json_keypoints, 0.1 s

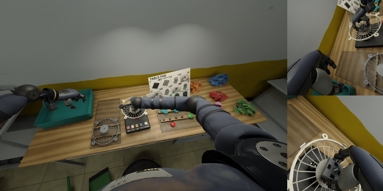R 559 -28 119, -1 1 -100, 100 7 -1, 46, tips 15 17 124, 24 78 126, 6 78 126, -10 43 56, -22 42 51. L 530 299 304, 6 6 -100, -68 74 0, 26, tips 15 -19 124, 15 -76 125, 6 -44 74, -10 -40 66, -21 -39 60. Camera 125 -15 786, 62 -13 -77, -21 -98 0
{"right": {"points": [559.5, -29.3, 239.1, 525.9, -30.8, 119.3, 591.7, -26.1, 118.9], "thumb": [15.0, 17.3, 124.4], "index": [23.6, 78.1, 125.5], "middle": [6.4, 78.2, 125.5], "ring": [-9.8, 42.8, 55.5], "little": [-21.9, 42.1, 50.6]}, "left": {"points": [523.1, 292.0, 423.8, 514.8, 315.7, 304.2, 546.0, 281.9, 304.2], "thumb": [15.4, -18.6, 124.0], "index": [15.5, -75.5, 125.3], "middle": [5.8, -43.7, 74.1], "ring": [-9.8, -40.4, 66.1], "little": [-21.1, -38.9, 59.8]}}

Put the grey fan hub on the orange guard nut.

{"right": {"points": [558.8, -29.4, 238.4, 532.5, -30.3, 118.6, 583.6, -26.6, 118.3], "thumb": [15.3, 24.8, 122.9], "index": [23.1, 73.2, 125.0], "middle": [6.4, 73.7, 124.5], "ring": [-9.9, 43.0, 55.2], "little": [-21.4, 41.7, 51.0]}, "left": {"points": [523.0, 291.8, 423.9, 514.7, 315.5, 304.3, 546.0, 281.6, 304.3], "thumb": [15.3, -18.9, 124.0], "index": [15.4, -75.6, 125.3], "middle": [5.8, -43.8, 74.3], "ring": [-9.9, -40.5, 66.1], "little": [-20.9, -38.8, 59.8]}}
